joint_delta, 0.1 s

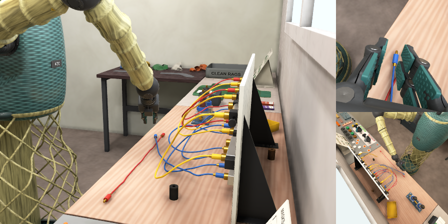R joints 109 15 46 115 -15 -14 -86, 524 175 111, -25 66 -70, 93 36 0, 26. Torso joints 711. Camera 1090 -1113 527, -34 90 -27, 94 35 0

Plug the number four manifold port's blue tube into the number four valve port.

R472492509457482470489500 T501
